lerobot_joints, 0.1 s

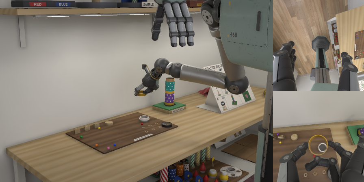R joints -28 1 56 120 0 -64 118, 191 -698 184, 14 -69 -71, -96 -28 8, 52, tips 0 -37 145, 23 104 128, 0 33 147, -23 -22 98. L joints 145 20 -120 104 -71 47 -102, 475 100 552, 0 0 -100, 0 -100 0, 126, tips 0 76 145, 23 -74 147, 0 -74 147, -23 -74 147. Torso joints 879. Base. Camera 894 872 634, -38 -89 -25, -92 39 0
{"right_j1.pos": -27.9, "right_j2.pos": 0.8, "right_j3.pos": 56.2, "right_j4.pos": 119.5, "right_j5.pos": -0.3, "right_j6.pos": -64.2, "right_j7.pos": 117.9, "right_grip.pos": 41, "right_thumb_x.pos": 0.0, "right_thumb_y.pos": -36.8, "right_thumb_z.pos": 144.7, "right_index_x.pos": 23.0, "right_index_y.pos": 103.7, "right_index_z.pos": 127.9, "right_middle_x.pos": 0.0, "right_middle_y.pos": 32.9, "right_middle_z.pos": 146.9, "right_ring_x.pos": -23.0, "right_ring_y.pos": -21.7, "right_ring_z.pos": 97.7, "left_j1.pos": 144.7, "left_j2.pos": 20.2, "left_j3.pos": -119.5, "left_j4.pos": 104.0, "left_j5.pos": -70.9, "left_j6.pos": 47.2, "left_j7.pos": -101.8, "left_grip.pos": 100, "left_thumb_x.pos": 0.0, "left_thumb_y.pos": 75.7, "left_thumb_z.pos": 144.9, "left_index_x.pos": 23.0, "left_index_y.pos": -74.0, "left_index_z.pos": 146.6, "left_middle_x.pos": 0.0, "left_middle_y.pos": -74.0, "left_middle_z.pos": 146.6, "left_ring_x.pos": -23.0, "left_ring_y.pos": -74.0, "left_ring_z.pos": 146.6, "t1.pos": 878.6, "forward.pos": 0.0, "left.pos": 0.0, "turn_left.pos": 0.0}

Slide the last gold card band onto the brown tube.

{"right_j1.pos": -22.0, "right_j2.pos": -0.6, "right_j3.pos": 72.4, "right_j4.pos": 118.1, "right_j5.pos": -19.0, "right_j6.pos": -63.9, "right_j7.pos": 120.5, "right_grip.pos": 30, "right_thumb_x.pos": 0.0, "right_thumb_y.pos": -35.0, "right_thumb_z.pos": 144.6, "right_index_x.pos": 23.0, "right_index_y.pos": 103.7, "right_index_z.pos": 127.9, "right_middle_x.pos": 0.0, "right_middle_y.pos": 30.9, "right_middle_z.pos": 146.7, "right_ring_x.pos": -23.0, "right_ring_y.pos": -21.6, "right_ring_z.pos": 97.6, "left_j1.pos": 144.7, "left_j2.pos": 20.2, "left_j3.pos": -119.5, "left_j4.pos": 104.0, "left_j5.pos": -70.9, "left_j6.pos": 47.2, "left_j7.pos": -101.7, "left_grip.pos": 100, "left_thumb_x.pos": 0.0, "left_thumb_y.pos": 75.7, "left_thumb_z.pos": 144.9, "left_index_x.pos": 23.0, "left_index_y.pos": -74.0, "left_index_z.pos": 146.6, "left_middle_x.pos": 0.0, "left_middle_y.pos": -74.0, "left_middle_z.pos": 146.6, "left_ring_x.pos": -23.0, "left_ring_y.pos": -74.0, "left_ring_z.pos": 146.6, "t1.pos": 879.0, "forward.pos": 0.0, "left.pos": 0.0, "turn_left.pos": 0.0}
